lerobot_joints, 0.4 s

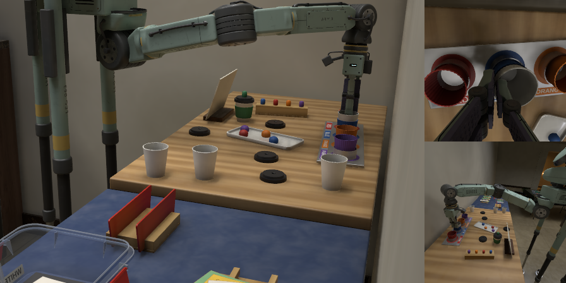R joints 20 105 -95 67 101 -96 46, 839 124 78, 0 -12 -99, 0 -99 12, 2. Torso joints 598. Base. Camera 917 -1405 445, -28 91 -30, 95 30 3
{"j1.pos": 19.7, "j2.pos": 104.8, "j3.pos": -95.4, "j4.pos": 66.6, "j5.pos": 101.1, "j6.pos": -95.8, "j7.pos": 45.8, "grip.pos": 1, "t1.pos": 598.5, "forward.pos": 0.0, "left.pos": 0.0, "turn_left.pos": 0.0}

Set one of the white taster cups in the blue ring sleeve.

{"j1.pos": 19.7, "j2.pos": 104.9, "j3.pos": -95.4, "j4.pos": 66.6, "j5.pos": 101.1, "j6.pos": -95.8, "j7.pos": 45.8, "grip.pos": 12, "t1.pos": 598.4, "forward.pos": -0.1, "left.pos": -0.1, "turn_left.pos": 0.0}
